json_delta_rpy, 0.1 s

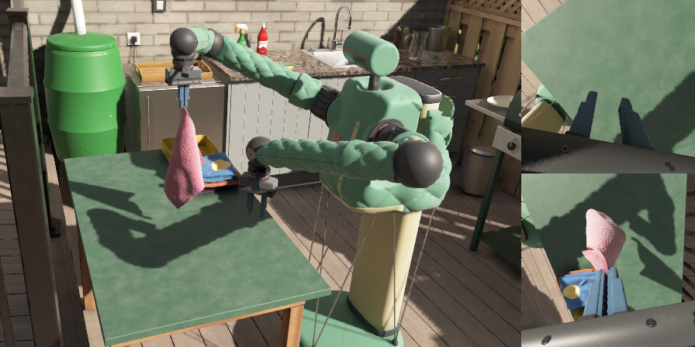R 723 -132 1261, 0 0 -100, 100 1 0, 3. L 588 202 1009, 0 0 -100, 71 -70 0, 30. Base. Camera 1232 1521 1856, -40 -81 -44, -91 41 7

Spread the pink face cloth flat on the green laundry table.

{}
